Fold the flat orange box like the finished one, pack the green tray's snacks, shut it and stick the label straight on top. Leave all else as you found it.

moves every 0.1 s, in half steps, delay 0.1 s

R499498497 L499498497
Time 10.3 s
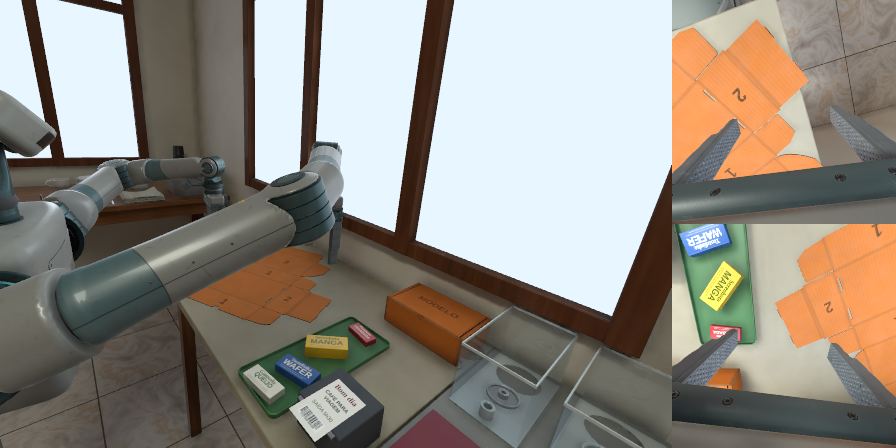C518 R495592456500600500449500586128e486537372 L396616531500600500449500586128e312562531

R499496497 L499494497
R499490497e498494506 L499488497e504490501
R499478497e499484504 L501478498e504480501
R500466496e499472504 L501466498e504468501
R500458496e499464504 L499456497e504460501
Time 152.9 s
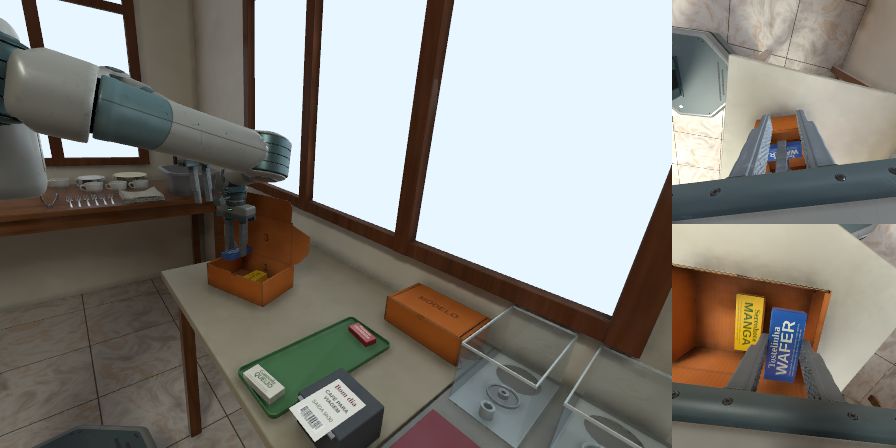C518 R425617502500600500412500548043e462524429 L388581529513599493548500588035e303486555

hold
R500536496
R500574494
R501598492
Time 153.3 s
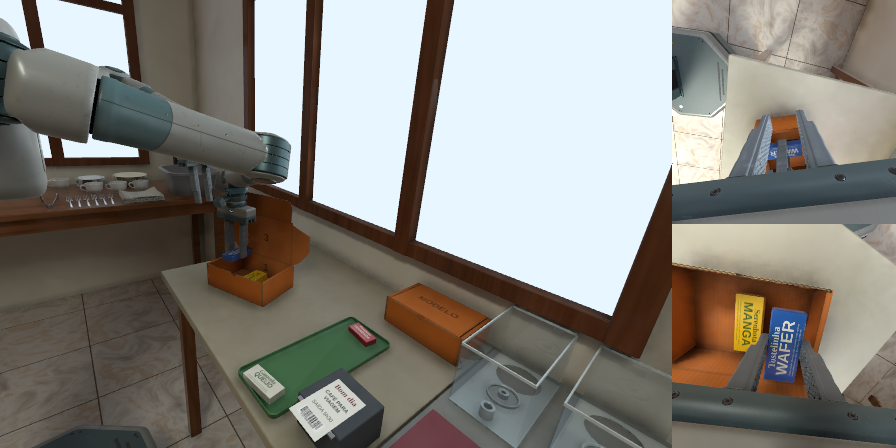C518 R425620501500600500412500548043e462525429 L388581529513599493548500588035e303486555

R502594494
R501578496e474542507
R499560497e476534508
R499534497
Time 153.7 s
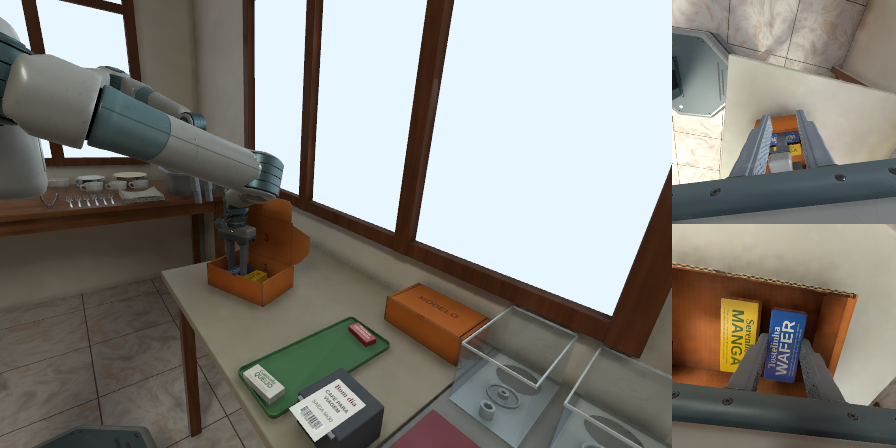C518 R425638501500600500412500548043e457536429 L389581529513599493548500588035e303486555

hold
hold
hold
hold
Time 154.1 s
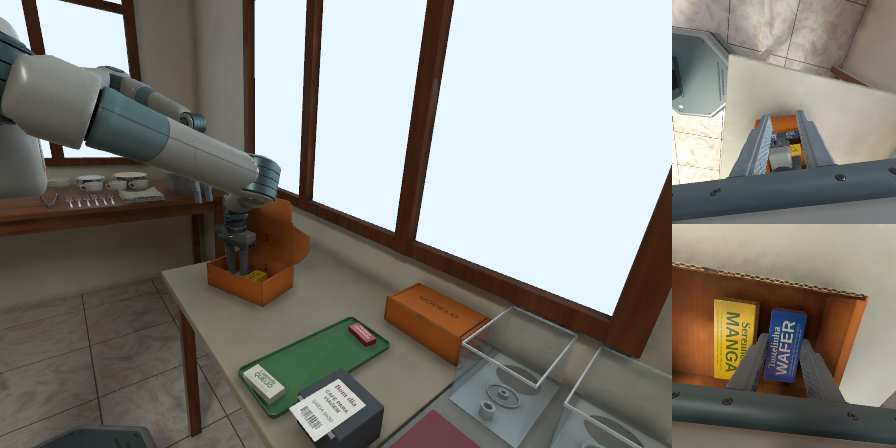C518 R425640501500600500412500548043e456538429 L389581529513599493548500588035e303486555

hold
hold
R501498498500500500509
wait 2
R499496497
R499474497
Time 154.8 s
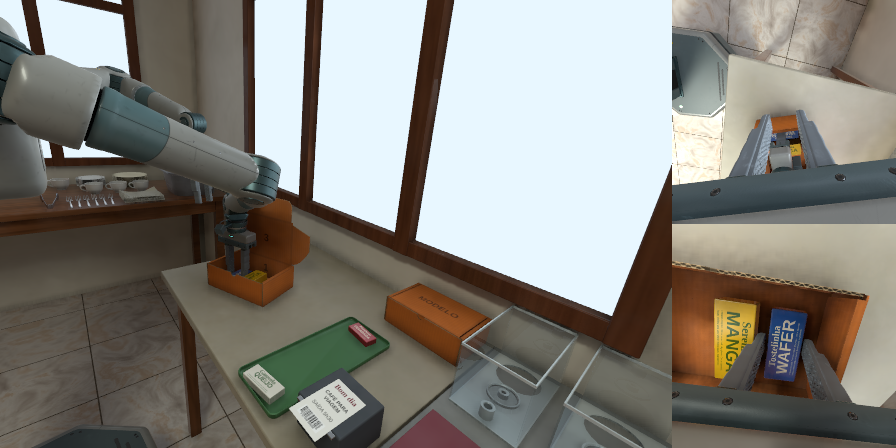C518 R425640501500600500412500548052e456538429 L389581529513599493548500588035e303486555

R499436497
R501400498
R501380498e529432503
R506388483500496500500e535432492
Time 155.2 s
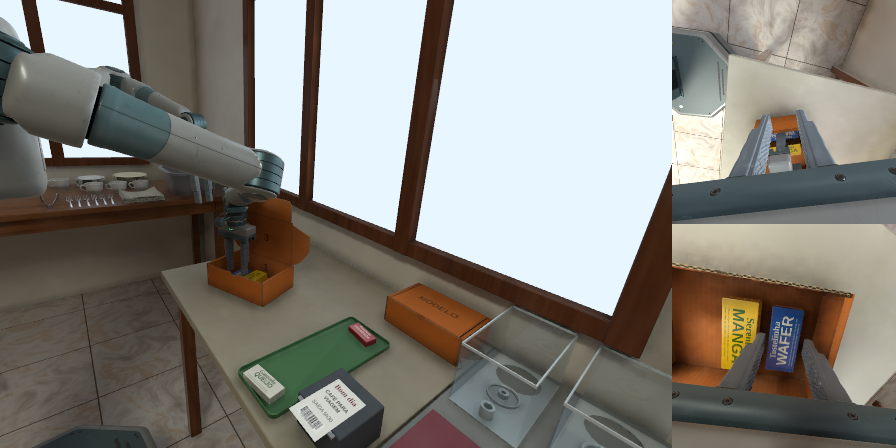C518 R425631501500600500412500548052e459533429 L389581529512599493548500588035e303486555

R516408457498488499500
R528438427498478499500
R539466404499470502500
R544486391499464502500
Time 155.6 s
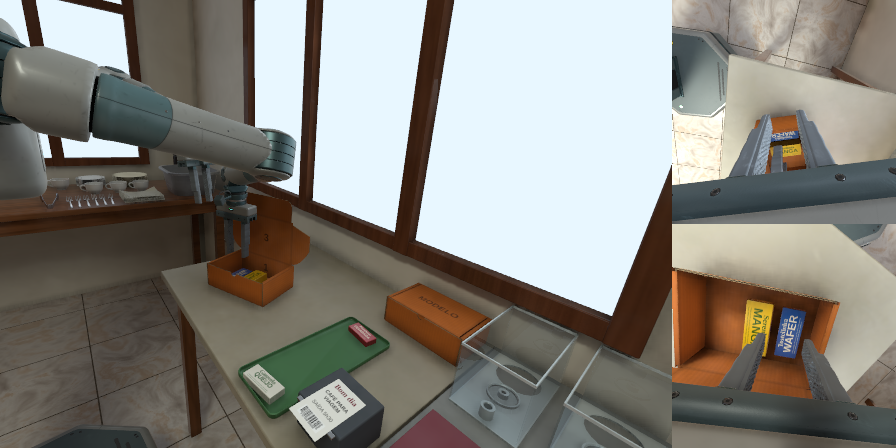C518 R427614496501600500409501542052e467522424 L388581529513599492548501588035e303486555

R544498384499462502500e555486406
R544500384498462499500e551480406
R546498385498462499500e548476403
R546498385498464499500
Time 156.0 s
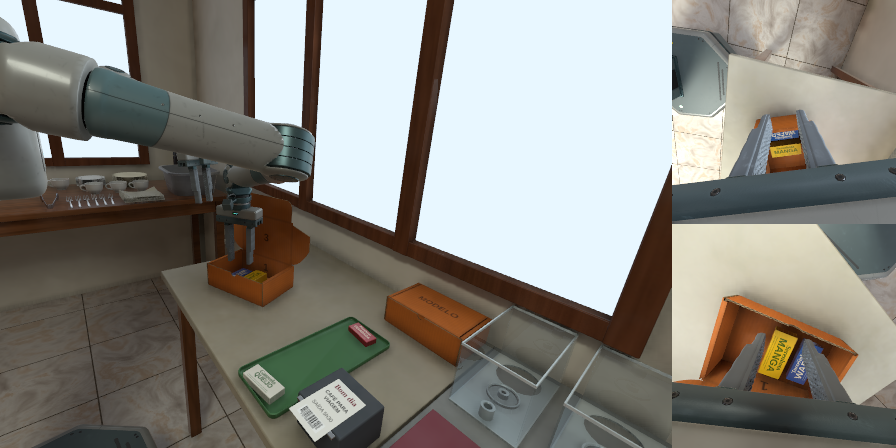C518 R435613476500600501402500521052e477519407 L389581528512599493548500588035e303486555

R546498385499464502500
R544500384499462502500
R546498385500462500500
R546498385498462499500e523476391
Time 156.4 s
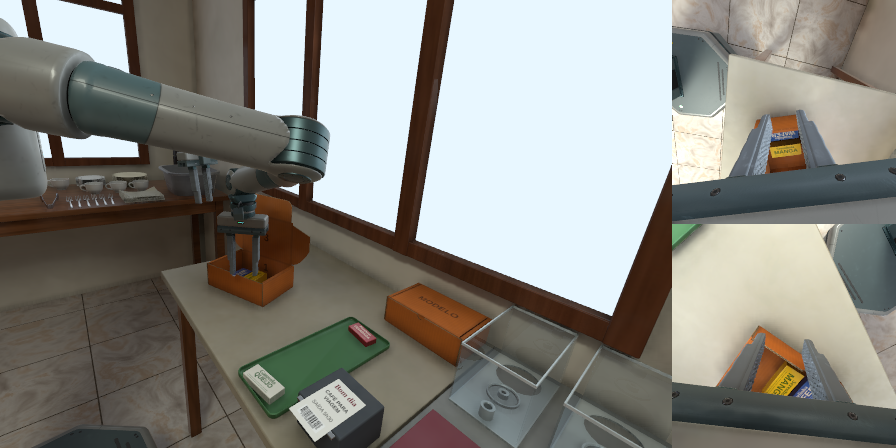C518 R443613457500600501400500499052e484516388 L389581528513599493548501588035e303486555

R545498387498464499500e517476389
R544498386498464499500e511476387
R544498386498462499500e506478384
R544500384500462500500e498478382
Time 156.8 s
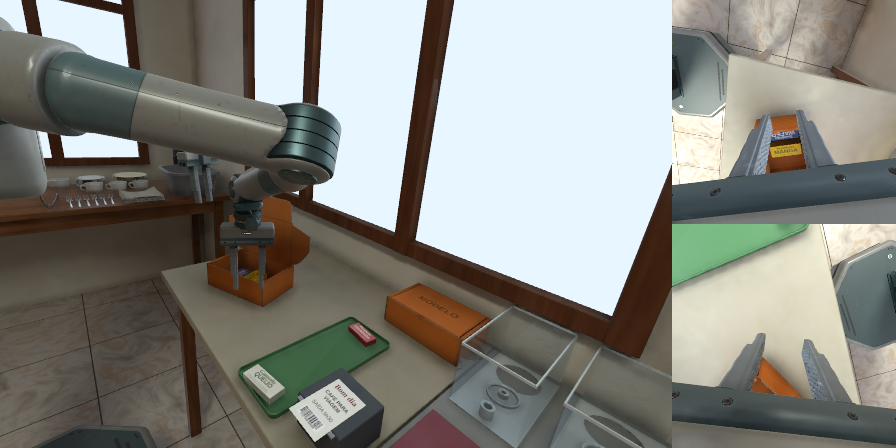C518 R451613437500600500403500477052e487512367 L389581528513599493548500588035e303486555

R546498385500462500500e492476381
R545498387500464500500e486476379
R544498386498462499500e480478383
R544498386498462499500e473480380
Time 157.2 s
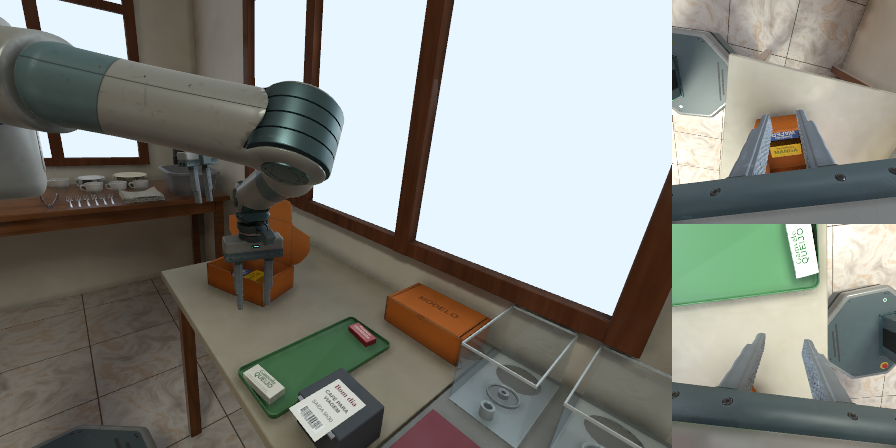C518 R459613417500600501411500455052e486507345 L389581528512599493548500588035e303486555

R544498386500462500500e465480384
R544498386500464500500
R544498386500462500500
R536498407498470499500
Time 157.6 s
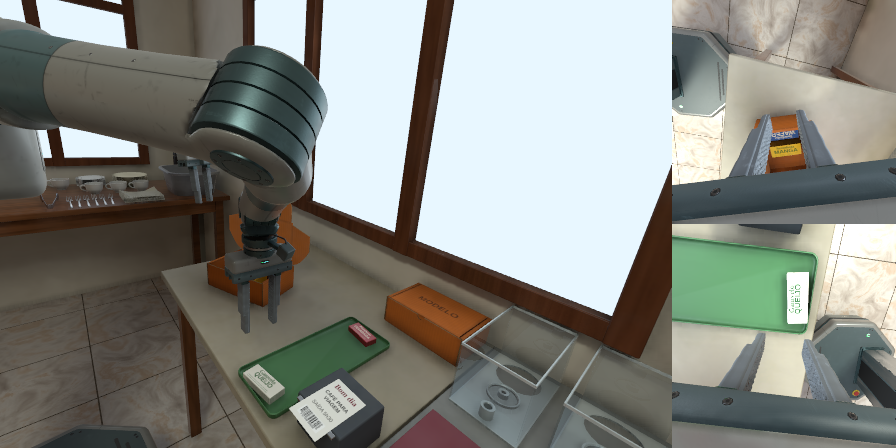C518 R467613397500600500423500436052e480504324 L389581528512599493548500588035e303486555

R520498443498482499500
hold
R501498498
hold
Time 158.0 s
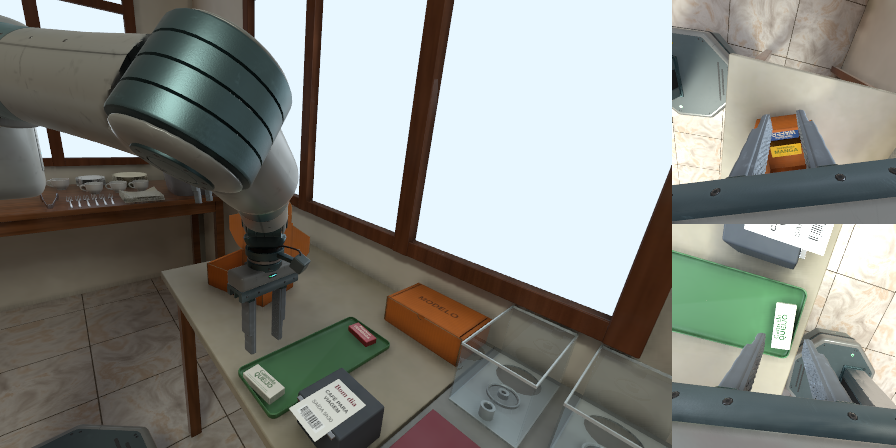C518 R471613385500600500433500426052e474503311 L389580528512599493548500588035e303486555

R498498499
R496520499
R496558499
R496594499e518540541
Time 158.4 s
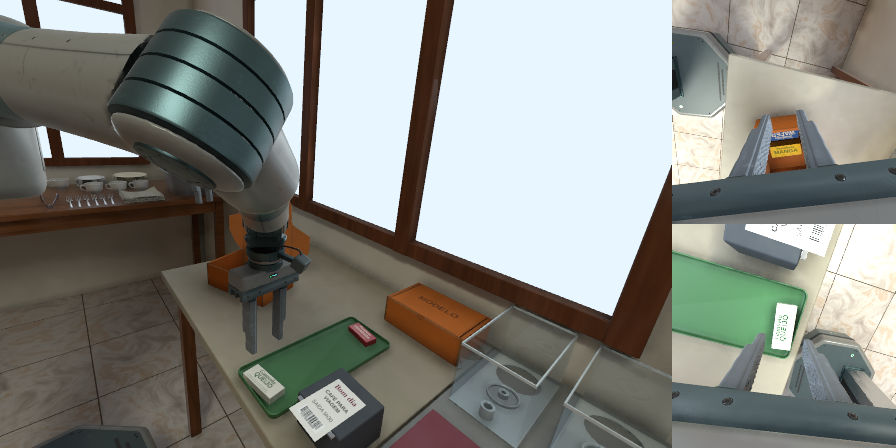C518 R471613385500600500433500426052e474503312 L389581528512599493548500588035e303486555

R496610500
R496602500
R497580501
R500550504
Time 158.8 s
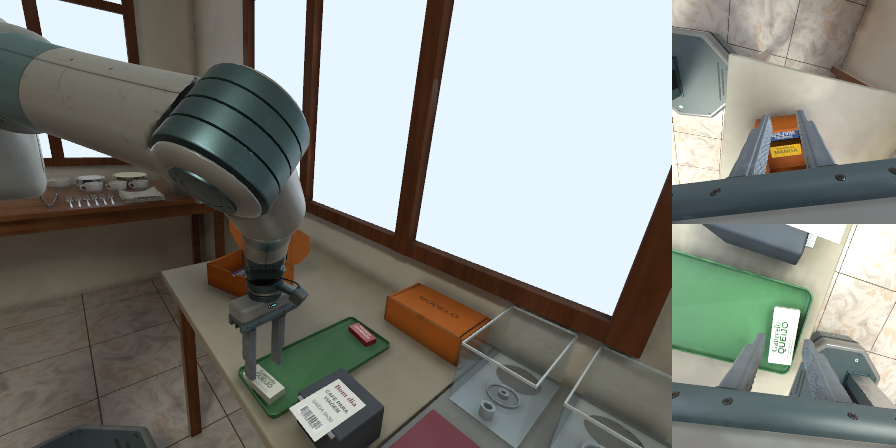C518 R471631385500600499433499426052e478510319 L389581528512599493548500588035e303486555

R507524509
R513506516
R516498519
R514500518
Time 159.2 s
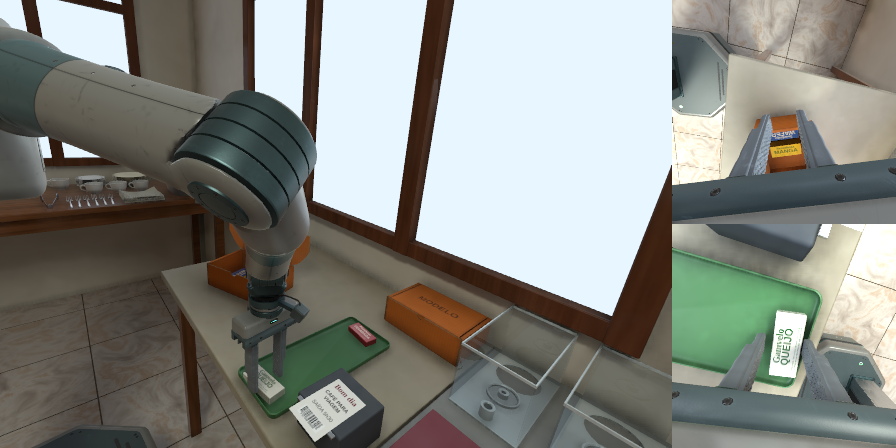C518 R473638387500600500433500426053e479514324 L389580528512599493548500588035e303486555

R510508512
R504512506
hold
hold
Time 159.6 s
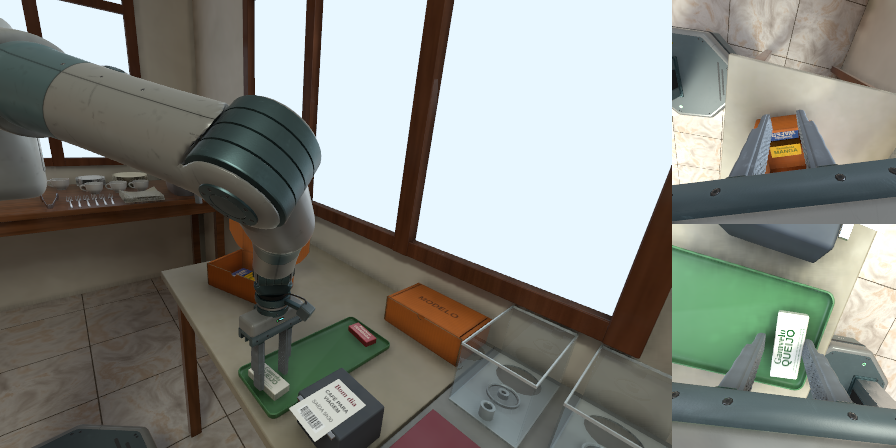C518 R475639389500600500433500426053e480514326 L389581528512599493548500588035e303486555

R497498501
hold
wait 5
R496498500500500500484
hold
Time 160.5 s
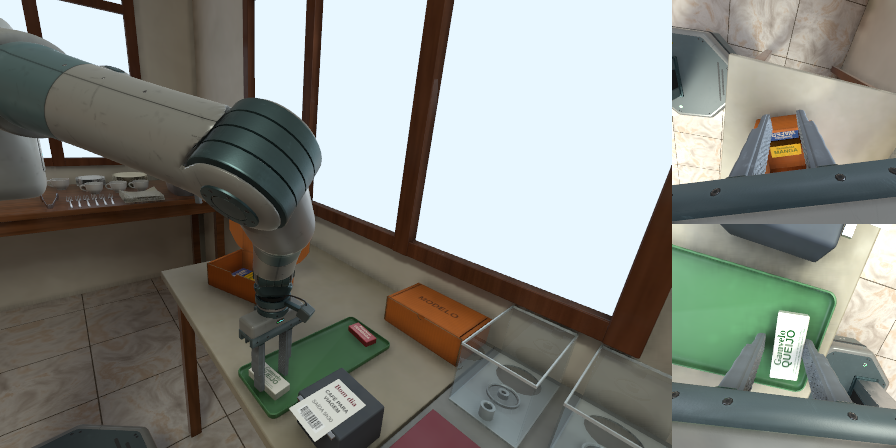C518 R475640389500600500433500426052e480515327 L389581528512599493548500588035e303486555

R498496499
R498496499
hold
R498498499500500500496
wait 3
R497454501
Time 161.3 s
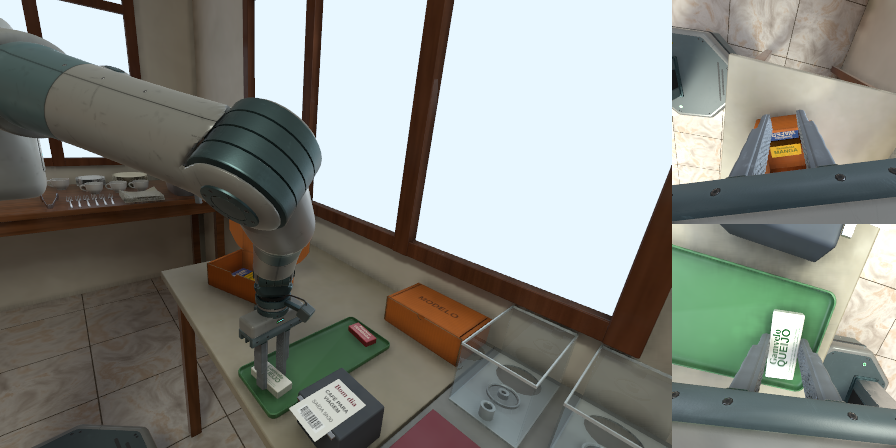C518 R475640389500600500433500426039e480515327 L389581528512599493548500588035e303486555

R497412501
R496380505501502498500
R494380510500504500500e491452467
R488394536500516500500
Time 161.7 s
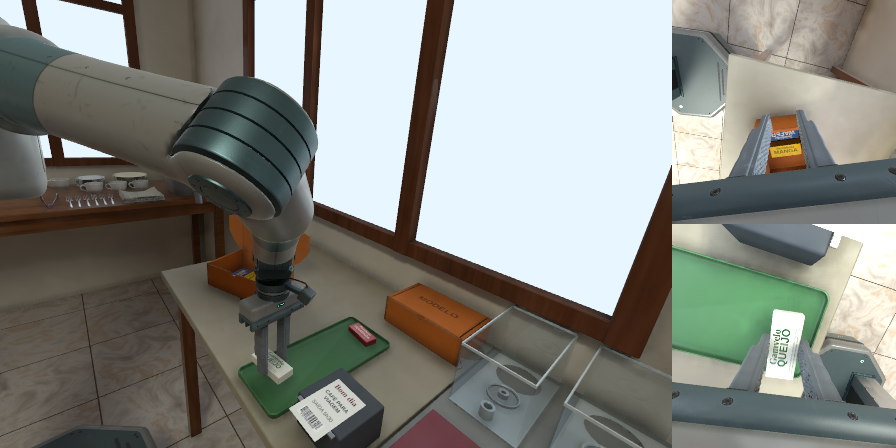C518 R474625390500600500432500427039e478508319 L389581528512599493548500588035e303486555

R483416566499526502500
R475448593499536502500
R474474608500542500500
R470492613500544500500
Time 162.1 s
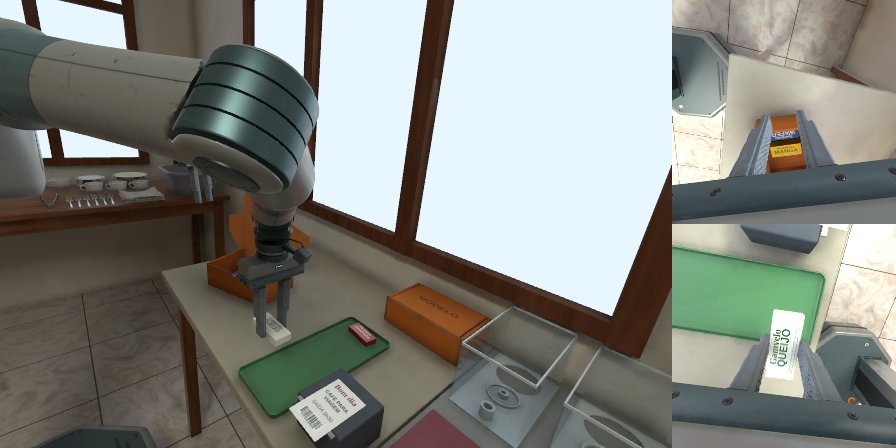C518 R472613399500600500423500436039e480505324 L389580528512599493548500588035e303486555

R470498613500544500500e531516621
R470500613500544500500e526512623
R470500611501546498500
R472500613501546498500
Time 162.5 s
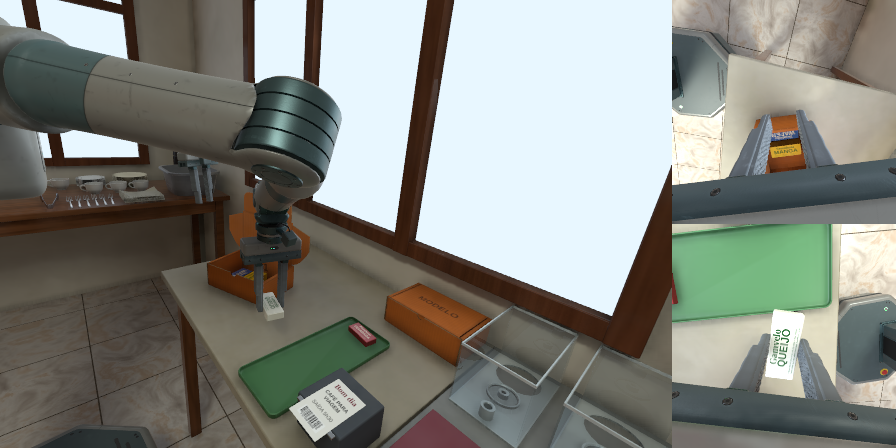C518 R468612419500600500409499459039e486508344 L389581528512599493548500588035e303486555

R470500613502546501500
R472498613502544501500
R470498611502544501500
R470500611501544498500
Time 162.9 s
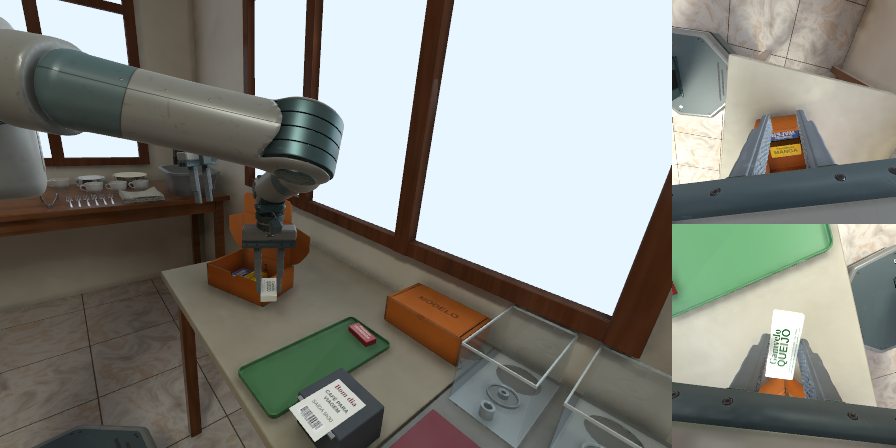C518 R463612439500600500401500485039e487511364 L389581528512599493548500588035e303486555

R470500613501546498500e484516616
R472498613501546498500
R472498613502546501500
R472498611502544501500
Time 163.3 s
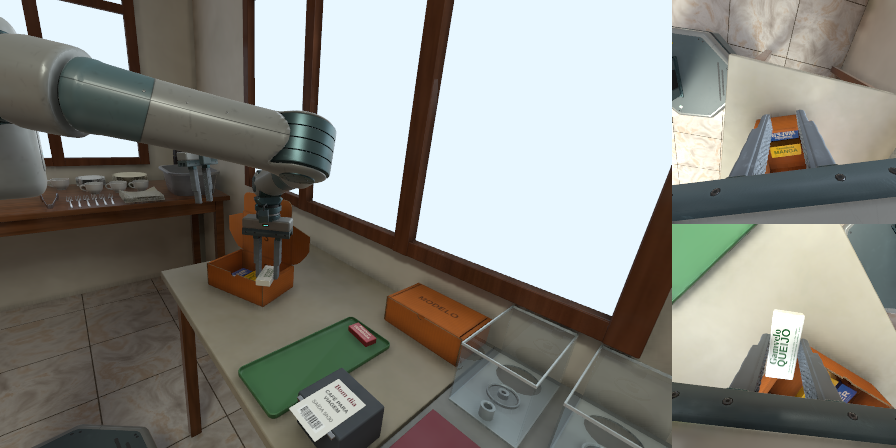C518 R459613458500600499401500513039e485514384 L389581528512599493548500588035e303486555

R473502610503544499500
R474514601501540498500
R476524589501536498500e457530589
R484522558500524500500e469522559
